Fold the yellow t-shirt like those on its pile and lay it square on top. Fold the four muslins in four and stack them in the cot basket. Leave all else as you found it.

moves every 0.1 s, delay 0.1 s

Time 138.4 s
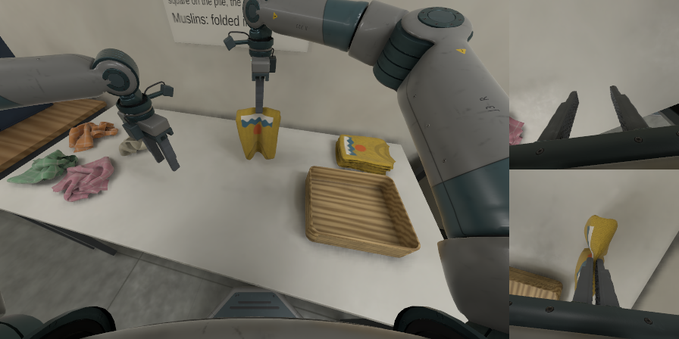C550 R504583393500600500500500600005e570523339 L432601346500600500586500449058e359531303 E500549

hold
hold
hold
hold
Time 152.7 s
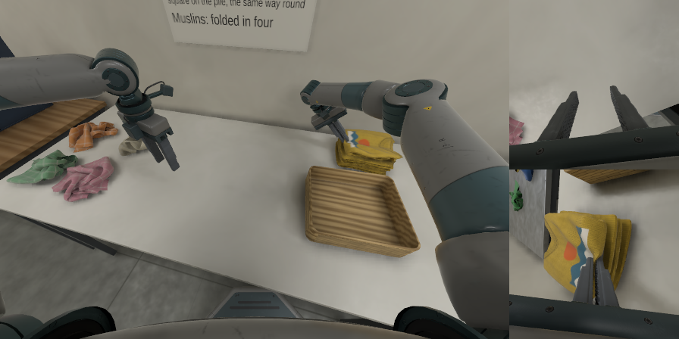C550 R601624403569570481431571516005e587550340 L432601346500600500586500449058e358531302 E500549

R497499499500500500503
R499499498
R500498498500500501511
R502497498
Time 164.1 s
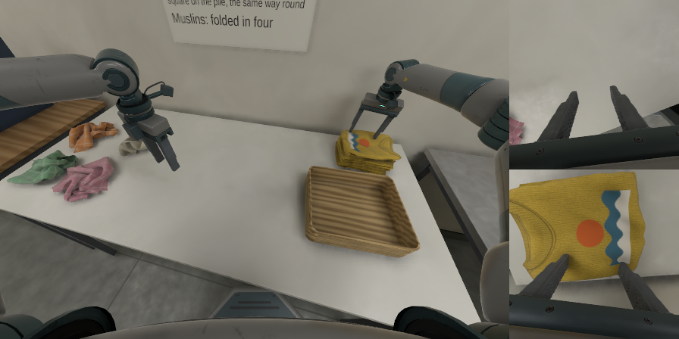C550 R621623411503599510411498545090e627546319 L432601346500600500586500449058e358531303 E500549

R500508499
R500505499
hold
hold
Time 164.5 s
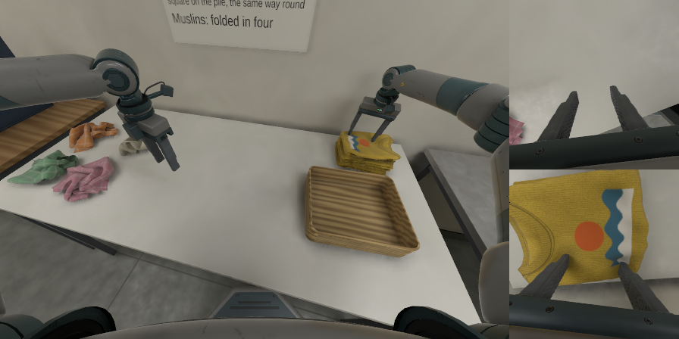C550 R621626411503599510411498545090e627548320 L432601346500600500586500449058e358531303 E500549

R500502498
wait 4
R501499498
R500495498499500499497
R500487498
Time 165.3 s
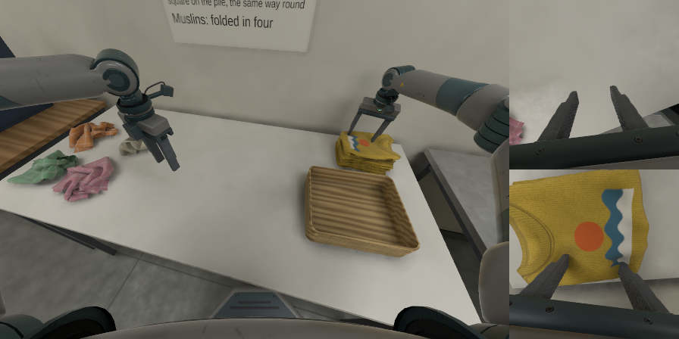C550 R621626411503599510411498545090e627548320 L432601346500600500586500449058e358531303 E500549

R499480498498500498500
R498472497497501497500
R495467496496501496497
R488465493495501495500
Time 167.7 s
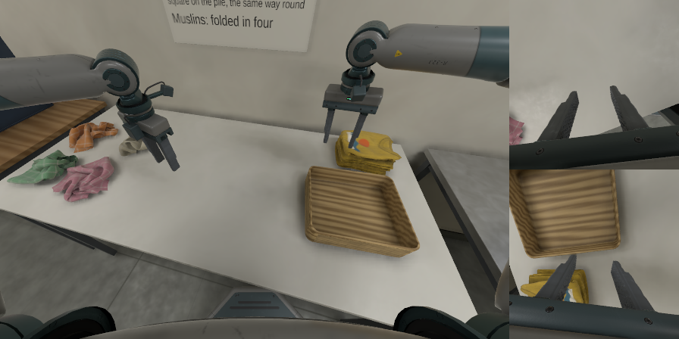C550 R567593359511599499411510545064e629523313 L432601346500600500586500449058e358531303 E500549

R488500454499489507497e519505483
R489499459499490506500e515504486
R491500464499491505500e511503489
R492500470500493504500
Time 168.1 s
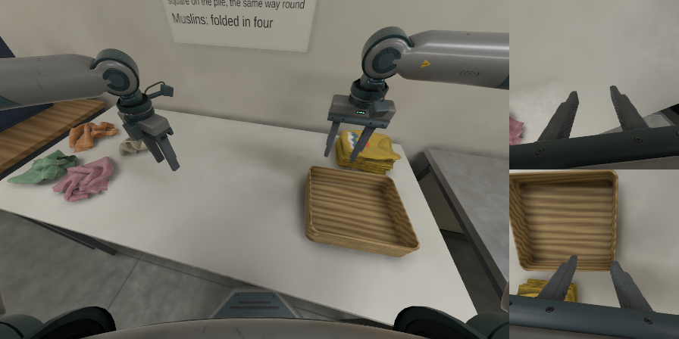C550 R563593344504600500406504533061e636524307 L432601346500600500586500449058e358531303 E500549

R493499476500494504500
R495499483
R497499489499498502500
R499500494499499501500
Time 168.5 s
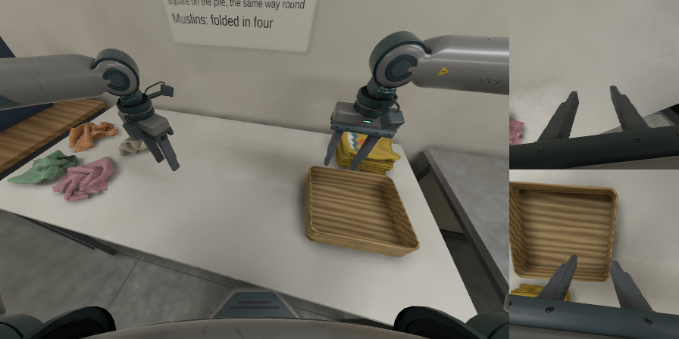C550 R561593337501600501404500527061e639525304 L432601346500600500586500449058e358531303 E500549

hold
hold
hold
B500502499
B499510496
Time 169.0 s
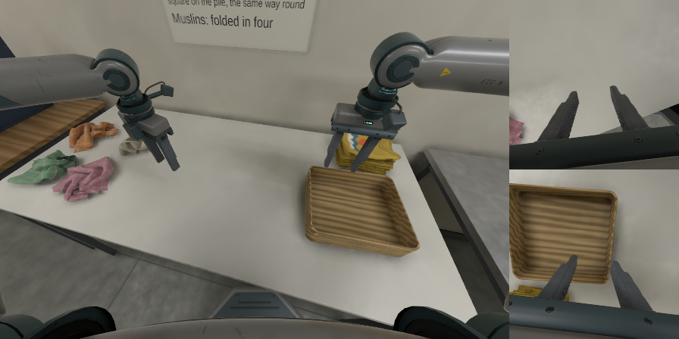C550 R561593336500600500404500526061e639525304 L432601346500600500586500449058e358531303 E500549

B497521491
B495532486
B494542482
B494551478
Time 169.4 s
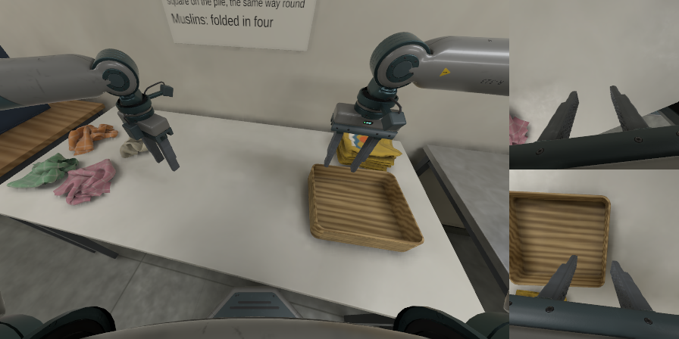C550 R560593336500600500404500526061e640525305 L431601346500600500586500449058e359531302 E500549

B493558475
B492564473
B492568471
B492569470
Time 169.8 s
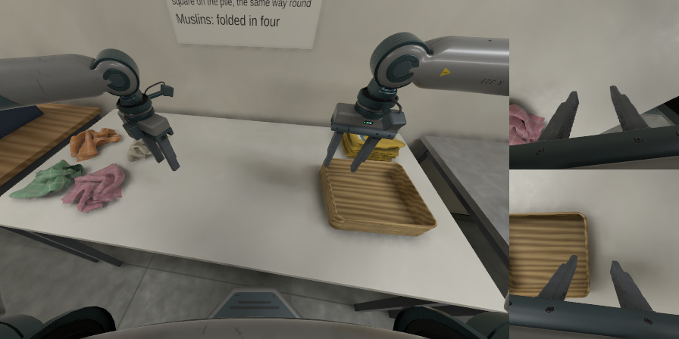C550 R561593336500600500404500526061e639525304 L432601346500600500586500449058e358531303 E500549

B492569470
B492567471
B492564472
B493558475
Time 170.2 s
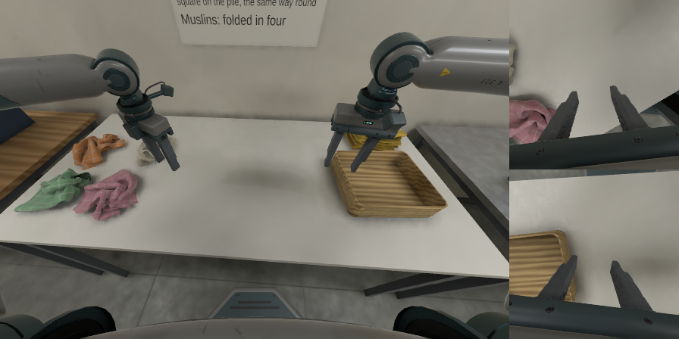C550 R561593336500600500404500526061e640525304 L432601346500600500586500449058e359531303 E500549

B494551478
B495542482
B495532486
B497521491
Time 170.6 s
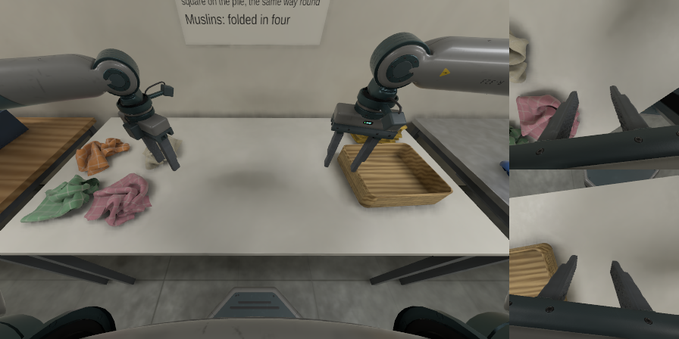C550 R561593336500600500404500526061e642525305 L432601346501600500586500449058e361531303 E500549

B498510496
hold
hold
hold
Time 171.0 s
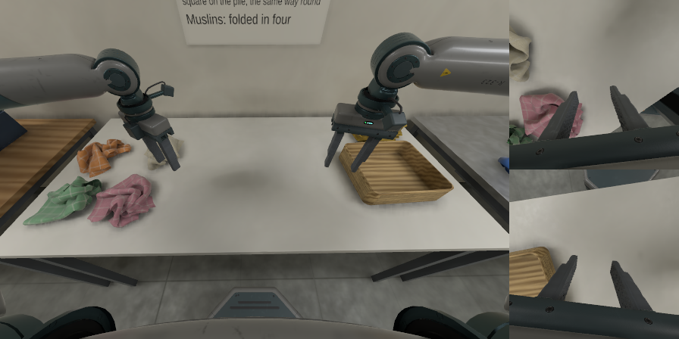C550 R561593336500600500404500526061e640525304 L432601346500600500586500449058e359531303 E500549

hold
hold
L494500496500499500500
L489502492500497500494
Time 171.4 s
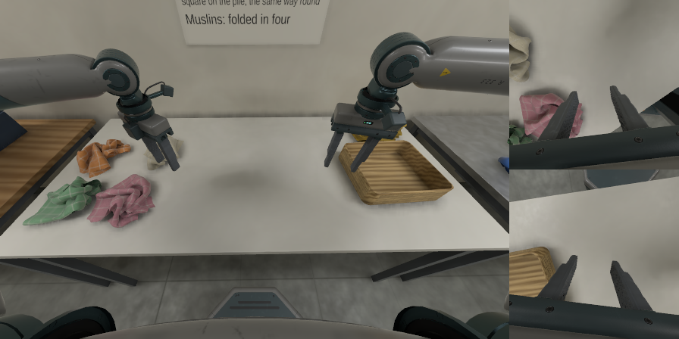C550 R561593336500600500404500526061e640525304 L432601346500600500586500449058e358531303 E500549

L479506486500494500500
L469511481500491500493
L463516479500488500500
L462520479500487500494
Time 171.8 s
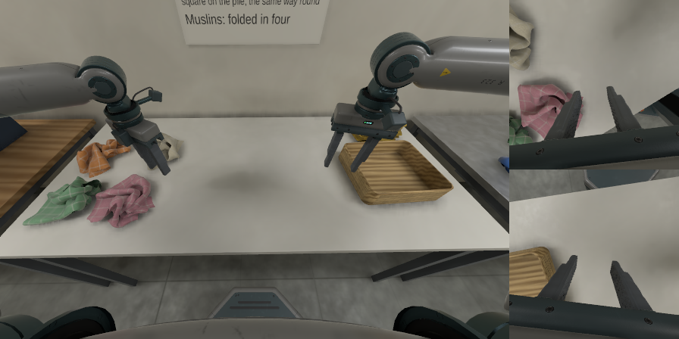C550 R561593336500600500404500526061e639525304 L424604341500600500590500456047e353534297 E500549

L466523481500487500500
L469525483500487500493
L474528486500487500500
L478529490500487500500
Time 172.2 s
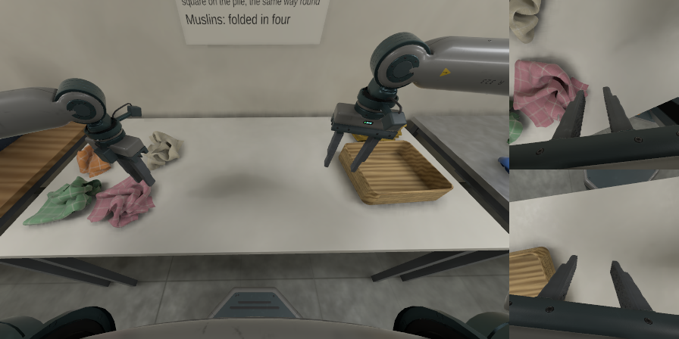C550 R561593336500600500404500526061e640525304 L412612336501600500596500471034e345540285 E500549

L482532494500490501500
L485533497500493501500
L490534498
L493532498
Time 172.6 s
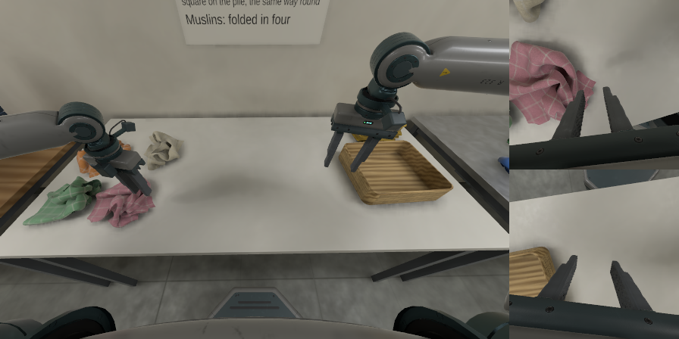C550 R561593336500600500404500526061e640525304 L406624334500600500598500482034e342545279 E500549

L496525499
L497517499
L499509499
L500503499
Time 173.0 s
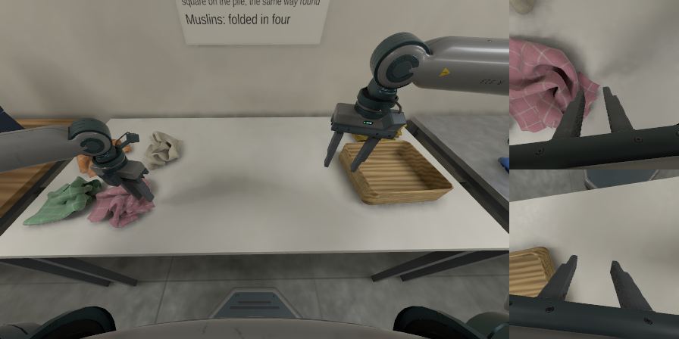C550 R561593336500600500404500526061e640525304 L404632334500600500598500482034e341549279 E500549

hold
hold
L501502499500500500497e501506502
L502505499500500500496
L502510499
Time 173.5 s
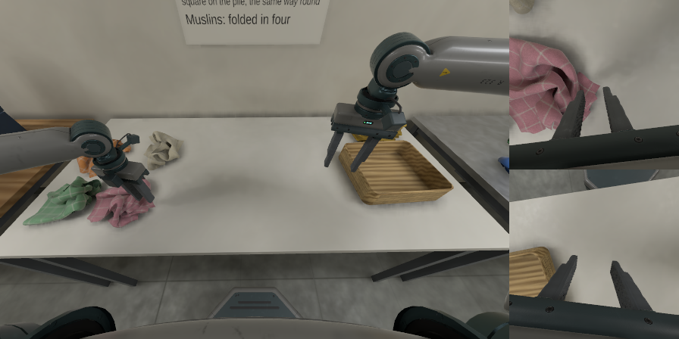C550 R561593336500600500404500526061e639526304 L404633334500600500598500482034e341550278 E500549

L503512499
L502516499
L502517499
L501517499
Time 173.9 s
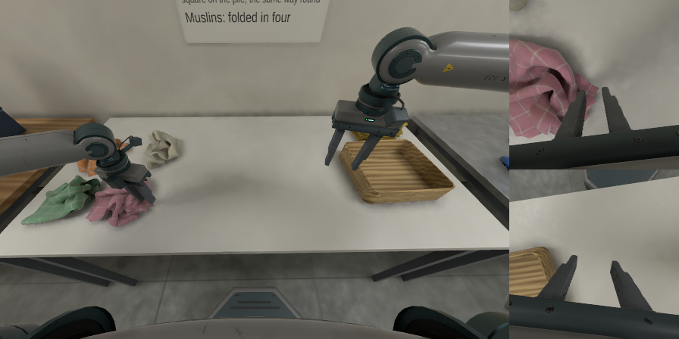C550 R561591336500600500404500526061e639525304 L405636333500600500598500482030e342551279 E500549

L501515499
L501512499
L501510499
L500507499
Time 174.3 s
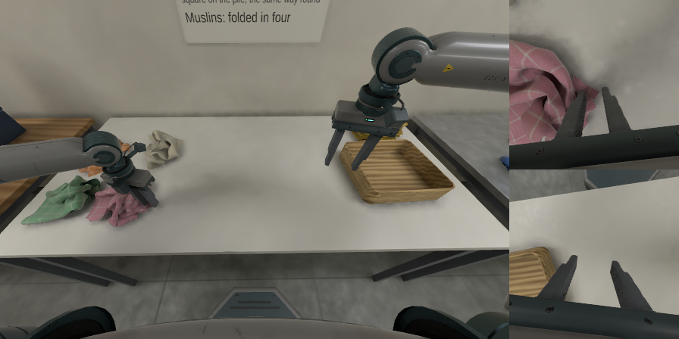C550 R561591336500600500404500526061e639525304 L405641333500600500598500482030e342553280 E500549

L500504500
L500502499
L500501499500500500494
L499501499
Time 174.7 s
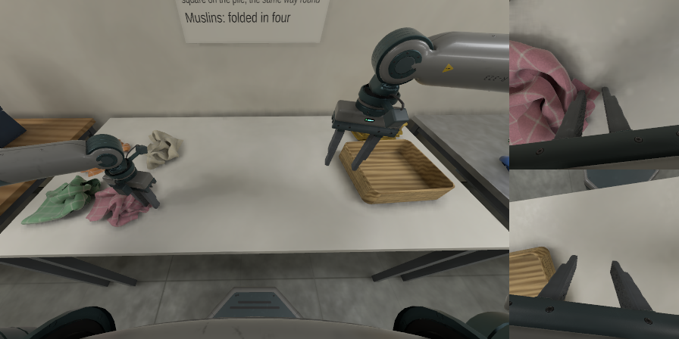C550 R561591336500600500404500526061e639525304 L405643334500600500598500482030e342554281 E500549

L498501499500500499495
L498501500
L497501499500500500494
L497501500500500500500
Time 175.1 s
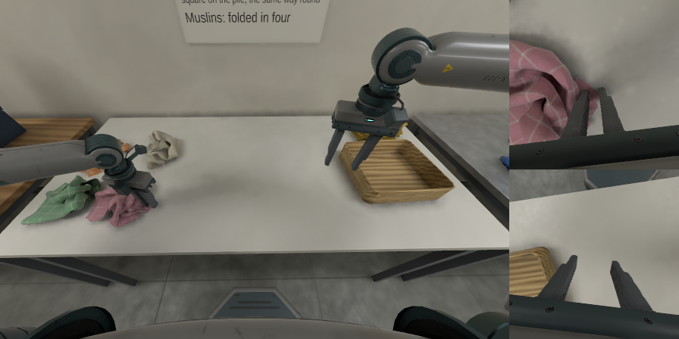C550 R561591336500600500404500526061e639525304 L405643334500600500598500482019e342554280 E500549

L497501499500500500497
L497501500
L497501499500500500497
L497501500
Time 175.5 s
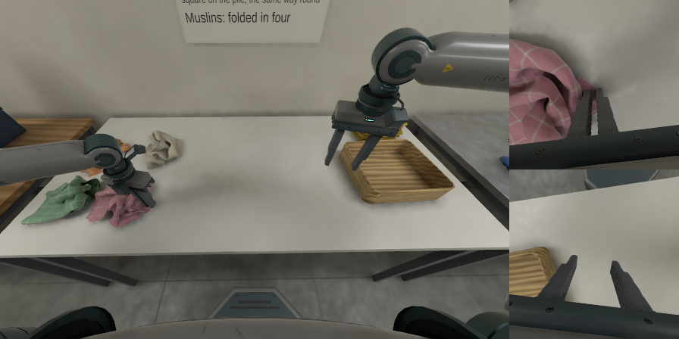C550 R561591336500600500404500526061e639525304 L404643334500600500598500482009e342554280 E500549

L497501499500500500505
hold
hold
L499501499500500500497
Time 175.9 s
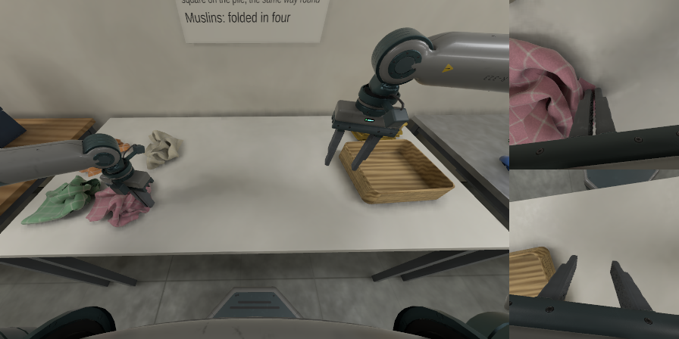C550 R561591336500600500404500526061e639525304 L403643334500600500598500482005e342554279 E500549

hold
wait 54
L499499499
L499496499
L500494499500500500508
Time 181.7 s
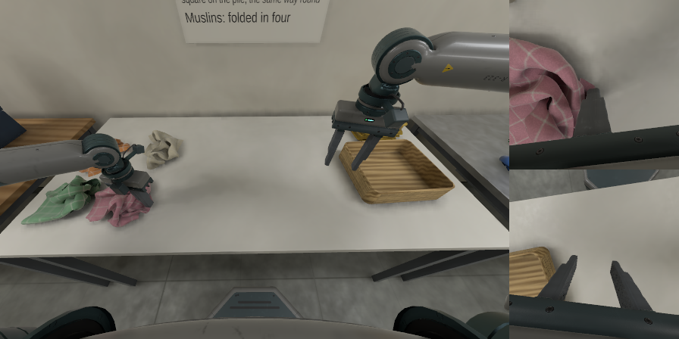C550 R561591336500600500404500526061e639525304 L403643334500600500598500482000e342554279 E500549

L501491499
L501490499500500500517
L501490499
L502491499501500500515
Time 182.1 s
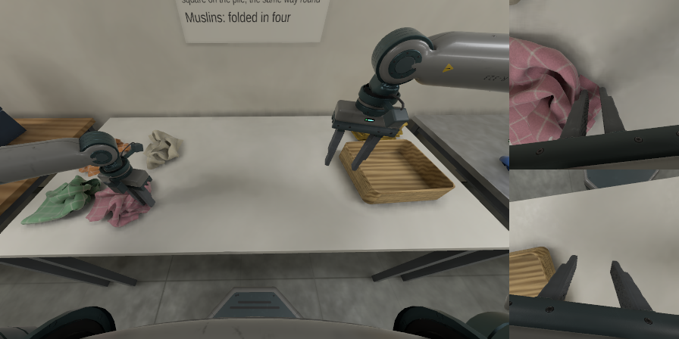C550 R561591336500600500404500526061e639525304 L403641334500600500598500482020e341553279 E500549

L503492499
L504492499500500500506
L504494499
L503495499
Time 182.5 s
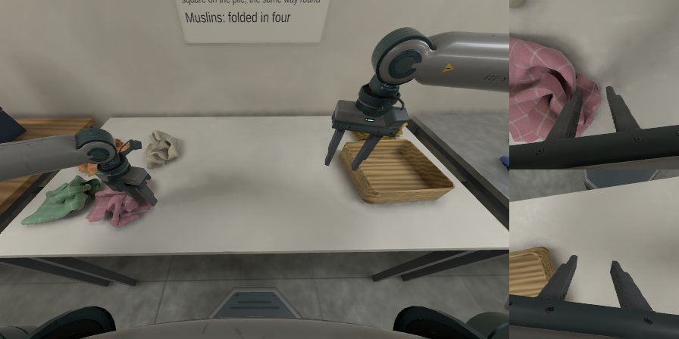C550 R561591336500600500404500526061e639525304 L403638334500600500598500482044e341552278 E500549

hold
L501498499
hold
hold
L500501500
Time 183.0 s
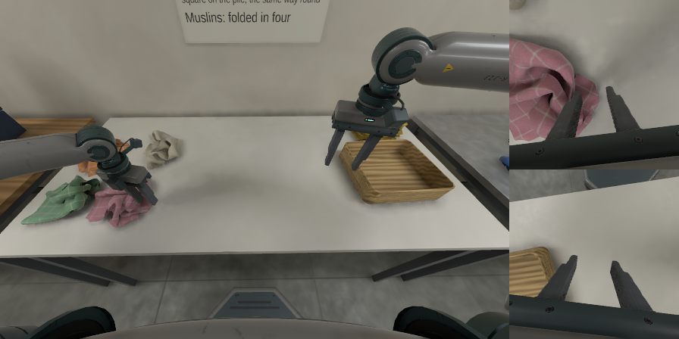C550 R561591336500600500404500526061e639525304 L404637334500600500598500482044e342552279 E500549

L500504500
L499507501
L499509501
L499510502e501501504
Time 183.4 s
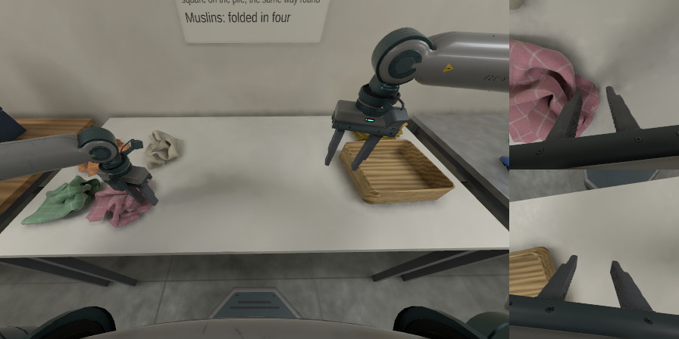C550 R561591336500600500404500526061e639525304 L404639334500600500598500482044e342552279 E500549

L499510502e502500505
L499509502
L499507501
L499506500
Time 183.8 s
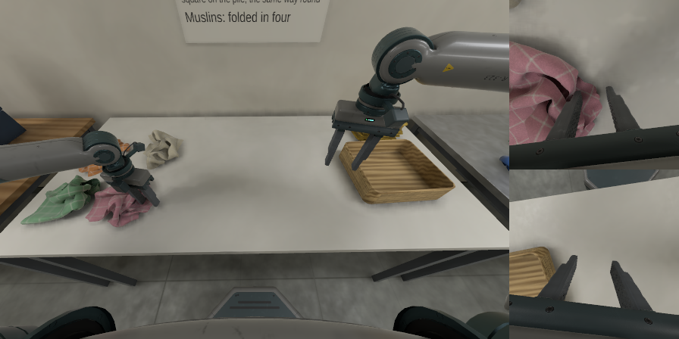C550 R561591336500600500404500526061e639525304 L403642335500600500598500482044e342552280 E500549

hold
L500503499
L500503499500500500493
L499503499
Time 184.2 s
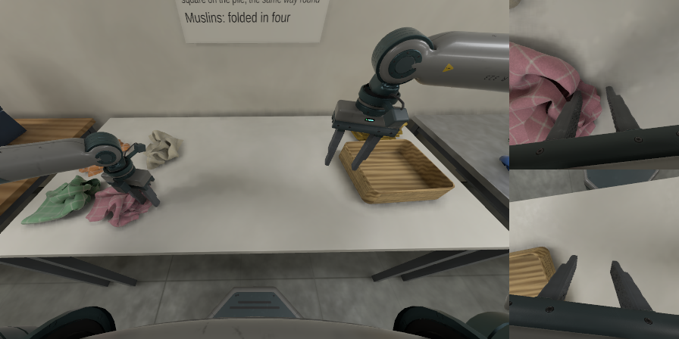C550 R561591336500600500404500526061e639525304 L403643336500600500598500482042e342553281 E500549

L499503499500500499495
hold
L499503499500500499495
L498503499
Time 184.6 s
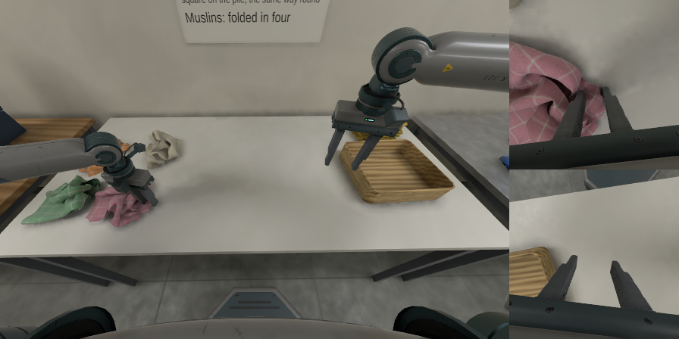C550 R561591336500600500404500526061e639525304 L402643336499600500598501482027e342553281 E500549

L498503499500500499495
L497503499
L498503499500500499495
L497503499
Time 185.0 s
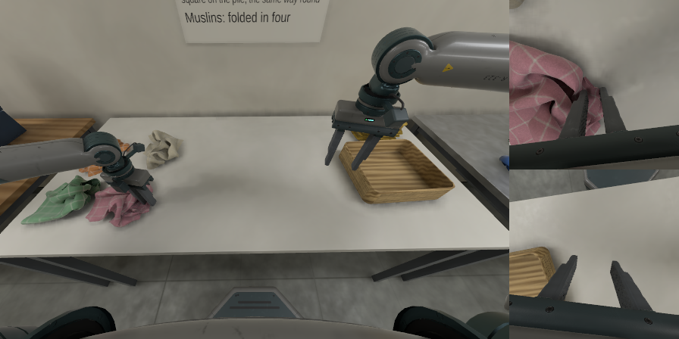C550 R561591336500600500404500526061e639525304 L402643336499600500598501482022e342553280 E500549

L498503499500500499496
L497503499
L498503499500500499496
L497503499
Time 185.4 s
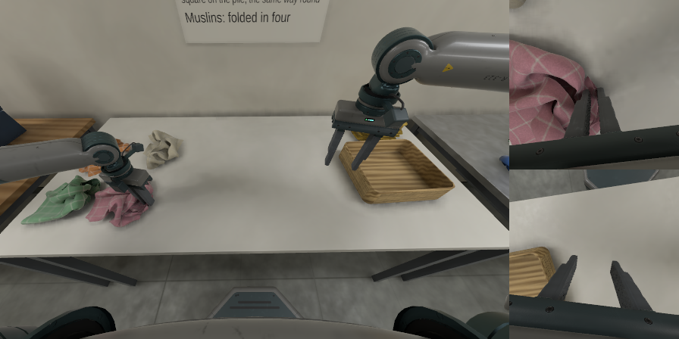C550 R561591336500600500404500526061e639525304 L401643336500600500598500482013e342553280 E500549

L498503499500500500497
L497503499
hold
L497503499
hold
